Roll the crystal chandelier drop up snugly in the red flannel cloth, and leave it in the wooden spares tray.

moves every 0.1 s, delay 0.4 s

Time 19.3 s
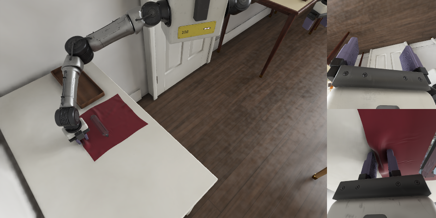C553 R407718366500600500576500565023e406650445 L689643481500600500404500473094e679601562

R502505502501500500494
hold
R502505502500500500500
hold
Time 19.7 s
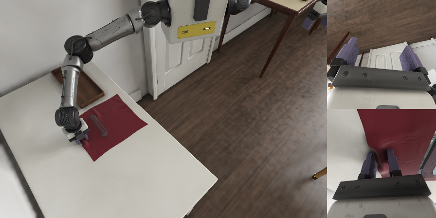C553 R406718365500600499576501565031e406650445 L689643481500600500404500473094e679601562

R502505502500500500494
hold
R501505502500500500494
hold
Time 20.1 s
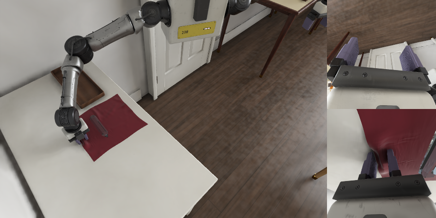C553 R407718365500600500576500565026e406650445 L689643481500600500404500473094e679601562

R501505501500500500495
hold
R501505501500499500497
hold
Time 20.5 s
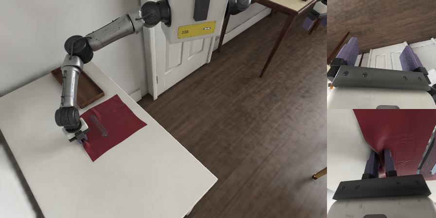C553 R407718366500600500576500565015e406650445 L689643481500600500404500473094e679601562

R501505501501500501497
hold
R502501502500500500500
R505490505
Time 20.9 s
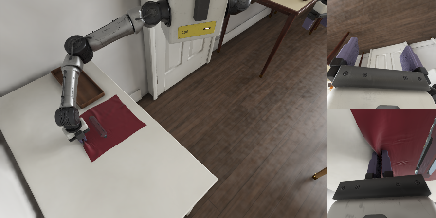C553 R407718366500600499576500565007e406650445 L689643481500600500404500473094e679601562

R510479509500500500497
R518476516
R527481522
R533489528500500500504
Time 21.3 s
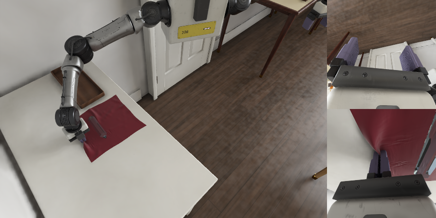C553 R407717366500600500576500565002e406649446 L689643481500600500404500473094e679601562

R536494530
R536497531
R534500529
R529504525
